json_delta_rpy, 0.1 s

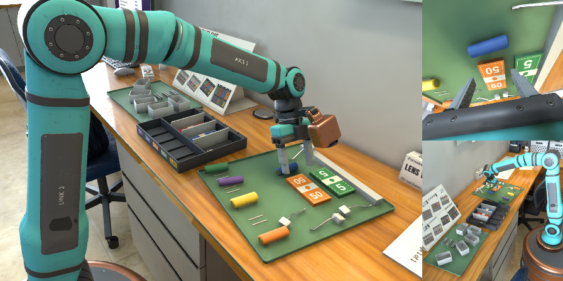R 702 6 57, 3 -41 -91, 100 7 0, 72. Camera 198 -577 561, 34 80 -50, 92 -39 0

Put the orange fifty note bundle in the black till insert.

{"arm": {"position": {"x": 0.1, "y": 0.0, "z": -6.1}, "rotation": {"roll": 0.0, "pitch": 0.0, "yaw": -0.5}}}
